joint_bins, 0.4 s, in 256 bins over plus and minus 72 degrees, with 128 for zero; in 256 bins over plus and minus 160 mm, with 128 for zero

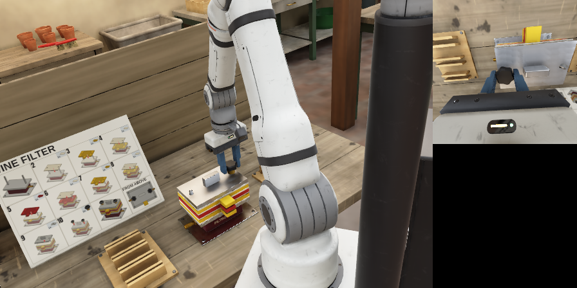R joints 49 21 128 0 31 164, 322 -301 151, 0 0 -100, 55 84 0, 37. Torso joints 565. Base. Camera -66 512 771, 39 -76 -52, -91 -38 -14

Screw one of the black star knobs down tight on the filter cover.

128 128 128 127 127 130 120 128 128 128 128
